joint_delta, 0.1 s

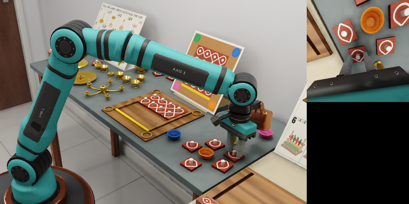R joints 45 21 85 0 74 -49, 624 -568 26, 0 0 -100, -6 100 0, 32. Camera -83 -1249 703, 45 76 -46, 86 -51 0

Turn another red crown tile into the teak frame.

R499501500500500501468
